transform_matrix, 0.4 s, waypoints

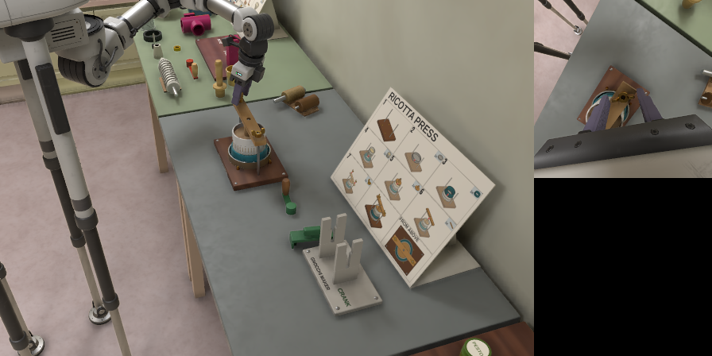R 610 -163 172, -14 21 -97, 84 54 0, 47. Base. Camera -62 -1362 989, 42 65 -63, 85 -53 0
matrix: -0.519 0.843 -0.140 0.610 0.815 0.538 0.215 -0.163 0.256 -0.003 -0.967 0.172; gripper: 0.047
base: 0.000 0.000 0.000

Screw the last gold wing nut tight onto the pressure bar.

matrix: -0.543 0.840 -0.008 0.603 0.840 0.543 -0.004 -0.155 0.001 -0.009 -1.000 0.175
